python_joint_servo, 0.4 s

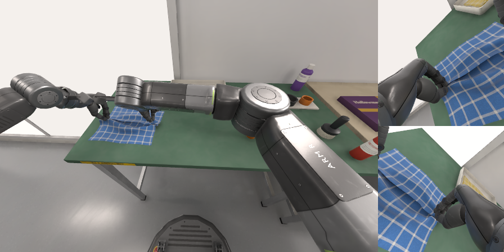R joints 101 -10 -89 75 -125 87 -97, 523 179 891, 1 0 -100, 100 5 1, 0, tips 15 37 123, 23 45 124, 6 45 123, -10 43 55, -22 42 51. L joints 92 76 -78 106 74 -61 27, 529 376 890, 2 0 -100, -99 12 -2, 0, tips 17 -35 123, 23 -47 124, 7 -45 125, -10 -43 56, -22 -42 51. Torso joints 190. Base. Camera 153 6 1270, 66 2 -75, 3 -100 0
right.servo_j([1.766, -0.182, -1.545, 1.312, -2.188, 1.511, -1.688])
right.gripper.move(0.000)
right.move_thumb(0.015, 0.037, 0.123)
right.move_index(0.023, 0.045, 0.124)
right.move_middle(0.006, 0.045, 0.123)
right.move_ring(-0.010, 0.043, 0.055)
right.move_little(-0.022, 0.042, 0.051)
left.servo_j([1.607, 1.324, -1.363, 1.855, 1.287, -1.066, 0.467])
left.gripper.move(0.000)
left.move_thumb(0.017, -0.035, 0.123)
left.move_index(0.023, -0.047, 0.124)
left.move_middle(0.007, -0.045, 0.125)
left.move_ring(-0.010, -0.043, 0.056)
left.move_little(-0.022, -0.042, 0.051)
torso.move(0.190)
base.move(0.000, 0.000, 0.000)

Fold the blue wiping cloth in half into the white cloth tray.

right.servo_j([1.784, -0.183, -1.531, 1.306, -2.172, 1.522, -1.700])
right.move_thumb(0.016, 0.044, 0.121)
right.move_index(0.022, 0.044, 0.123)
right.move_middle(0.006, 0.045, 0.122)
right.move_little(-0.021, 0.041, 0.051)
left.servo_j([1.624, 1.320, -1.346, 1.850, 1.304, -1.096, 0.458])
left.move_thumb(0.017, -0.045, 0.120)
left.move_index(0.022, -0.043, 0.123)
left.move_middle(0.006, -0.040, 0.122)
left.move_ring(-0.011, -0.042, 0.056)
left.move_little(-0.021, -0.041, 0.052)
